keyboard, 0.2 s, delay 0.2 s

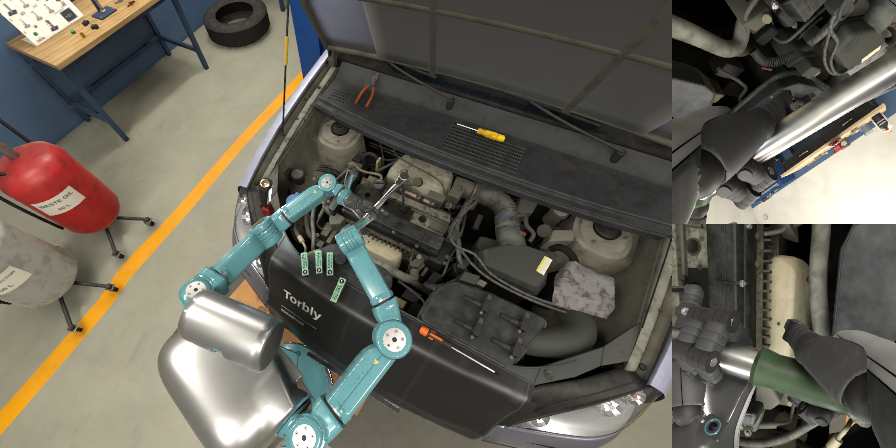R -16 961 539, -22 32 92, 26 93 -27, 0, tips 54 100 78, 22 52 89, 5 41 75. L 93 907 527, 68 -53 -50, -34 -84 43, 0, tips 64 -96 79, 22 -40 60, 4 -40 59. Base. Camera 2006, -6 88 48, 100 7 0

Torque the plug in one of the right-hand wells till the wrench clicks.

R> a4 w7 e2 j1 middle -1 1 -1 L> a6 f1 w3 e4
